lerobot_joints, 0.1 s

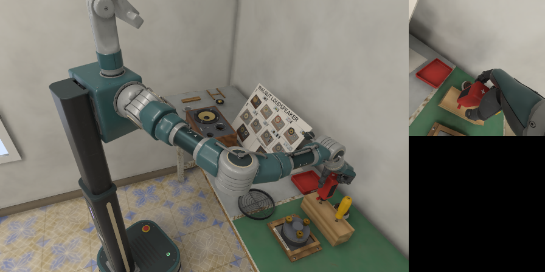R joints 27 85 -32 71 82 -48 8, 496 -643 193, 0 0 -100, 92 -38 -1, 70, tips 15 5 125, 23 89 126, 6 90 125, -10 40 66, -21 39 60. Torso joints 770. Base. Camera -298 -782 898, 56 55 -62, 72 -69 3
{"j1.pos": 27.5, "j2.pos": 85.3, "j3.pos": -31.8, "j4.pos": 71.2, "j5.pos": 82.4, "j6.pos": -48.0, "j7.pos": 8.2, "grip.pos": 72, "thumb_x.pos": 14.9, "thumb_y.pos": 4.7, "thumb_z.pos": 124.6, "index_x.pos": 23.2, "index_y.pos": 89.0, "index_z.pos": 125.7, "middle_x.pos": 6.3, "middle_y.pos": 89.5, "middle_z.pos": 125.3, "ring_x.pos": -9.7, "ring_y.pos": 40.5, "ring_z.pos": 66.4, "little_x.pos": -21.4, "little_y.pos": 39.0, "little_z.pos": 60.0, "t1.pos": 770.3, "forward.pos": 0.0, "left.pos": 0.0, "turn_left.pos": 0.0}

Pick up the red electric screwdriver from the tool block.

{"j1.pos": 27.5, "j2.pos": 85.3, "j3.pos": -31.8, "j4.pos": 71.2, "j5.pos": 82.4, "j6.pos": -48.1, "j7.pos": 8.2, "grip.pos": 66, "thumb_x.pos": 14.9, "thumb_y.pos": 8.7, "thumb_z.pos": 124.6, "index_x.pos": 23.2, "index_y.pos": 86.0, "index_z.pos": 125.7, "middle_x.pos": 6.3, "middle_y.pos": 84.5, "middle_z.pos": 125.3, "ring_x.pos": -9.7, "ring_y.pos": 40.1, "ring_z.pos": 66.2, "little_x.pos": -21.1, "little_y.pos": 39.4, "little_z.pos": 59.7, "t1.pos": 770.3, "forward.pos": 0.0, "left.pos": 0.0, "turn_left.pos": 0.0}
